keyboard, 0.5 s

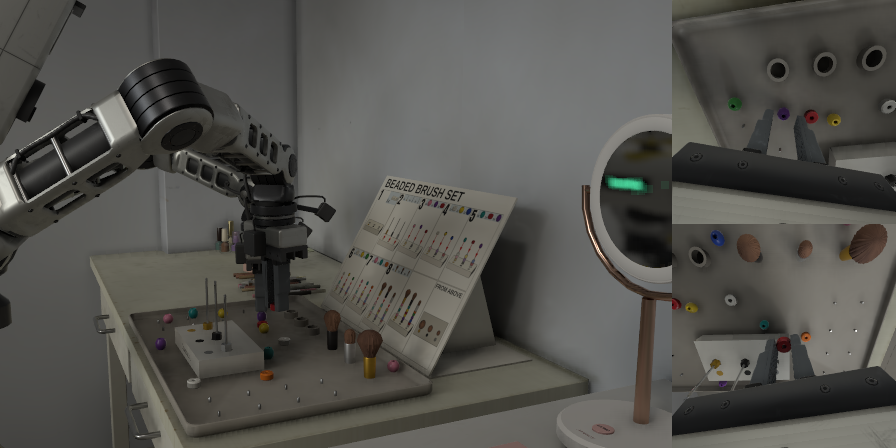R -92 288 1063, 1 100 1, 58 0 -81, 19. L -141 355 1304, 0 100 0, 7 0 -100, 29. Base. Camera 1147, 0 16 99, 100 0 0

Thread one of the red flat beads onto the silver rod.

R> a69 r30 s12 e11 x6
